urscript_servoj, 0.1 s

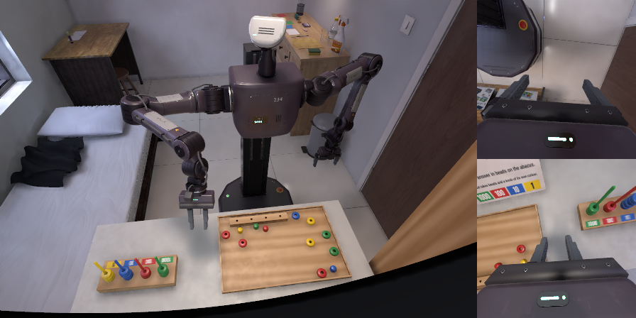R joints 121 69 -116 118 -70 -13 -36, 523 -312 930, 50 -6 -87, -13 -99 0, 35. L joints 63 118 -143 130 -14 -27 74, 53 379 644, 0 0 -100, 0 100 0, 110. Torso joints 632. Base. Camera 976 -221 1697, -70 8 -71, 12 99 -1
servoj([2.1091, 1.2043, -2.0217, 2.0572, -1.2241, -0.2354, -0.6351]) # right
rq_move(173) # right
servoj([1.0994, 2.0514, -2.4987, 2.2649, -0.2418, -0.4626, 1.2921]) # left
rq_move(0) # left
set_torso([0.632])
set_base([0.000, 0.000, 0.0000])

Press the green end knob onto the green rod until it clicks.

servoj([2.0893, 1.0745, -2.0263, 2.1301, -1.2341, -0.2721, -0.4275]) # right
servoj([1.0999, 2.0506, -2.4997, 2.2639, -0.2409, -0.4620, 1.2919]) # left
set_base([0.000, 0.000, 0.0001])
